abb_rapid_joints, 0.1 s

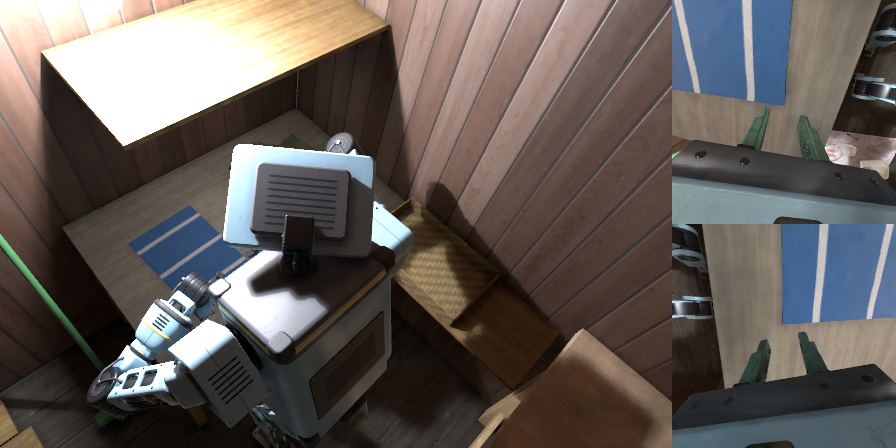R joints 106 38 -122 130 55 -60 -2, 347 -131 91, 19 14 -97, 95 23 21, 40. L joints 55 37 -68 131 41 -100 -19, 337 126 89, 20 -5 -98, -97 11 -21, 40. Torso joints 481. Base. Camera -294 366 1446, 35 -47 -81, -70 -70 11
T_ROB_R: MoveAbsJ [106.0,38.2,-121.5,129.9,55.2,-60.3,-2.2], vmax, fine, tool0;
T_ROB_R: g_MoveTo 39.9;
T_ROB_L: MoveAbsJ [55.4,37.1,-67.8,130.7,40.9,-99.7,-18.7], vmax, fine, tool0;
T_ROB_L: g_MoveTo 39.7;
Set_torso [481.2];
Set_base [0.0,0.0,0.0];

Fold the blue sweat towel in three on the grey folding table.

T_ROB_R: MoveAbsJ [105.5,33.9,-118.8,126.4,62.6,-63.8,2.6], vmax, fine, tool0;
T_ROB_R: g_MoveTo 43.9;
T_ROB_L: MoveAbsJ [56.8,34.3,-66.4,127.0,45.0,-102.6,-17.5], vmax, fine, tool0;
T_ROB_L: g_MoveTo 43.7;
